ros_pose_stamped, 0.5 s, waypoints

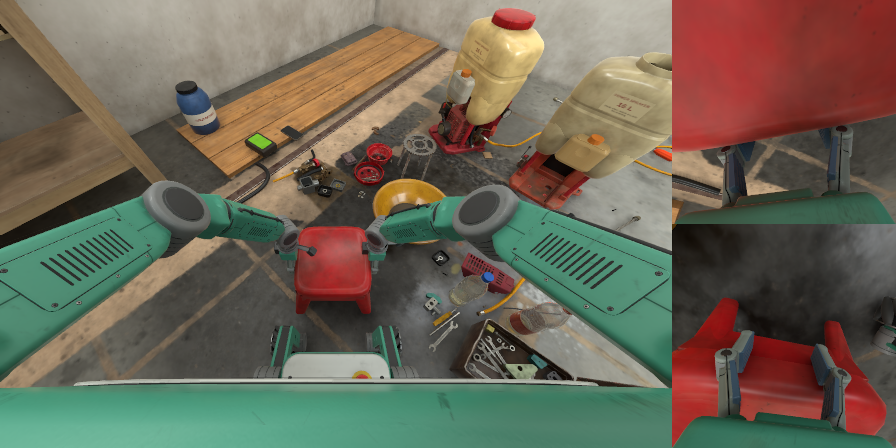R 478 -134 180, 0 -1 -100, -100 0 0, 70. L 478 157 180, -1 1 -100, -100 0 1, 70. Base. Head 0 57. Camera 113 0 1006, 54 0 -84, 0 -100 0
right_pose: {position: {x: 0.4785, y: -0.1344, z: 0.1797}, orientation: {x: 0.709, y: -0.705, z: 0.002, w: 0.002}}
right_gripper: {position: 0.0702}
left_pose: {position: {x: 0.4784, y: 0.1574, z: 0.1799}, orientation: {x: -0.709, y: 0.706, z: 0.005, w: 0.001}}
left_gripper: {position: 0.0701}
base: {forward: 0.0000, left: 0.0000, turn_left: 0.000}
head: {pan: 0.000, tilt: 0.996}

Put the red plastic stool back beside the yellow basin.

right_pose: {position: {x: 0.4784, y: -0.1531, z: 0.2315}, orientation: {x: 0.709, y: -0.706, z: 0.000, w: -0.002}}
right_gripper: {position: 0.0700}
left_pose: {position: {x: 0.4779, y: 0.1756, z: 0.2315}, orientation: {x: -0.707, y: 0.707, z: 0.001, w: -0.001}}
base: {forward: 0.0003, left: 0.0001, turn_left: 0.000}
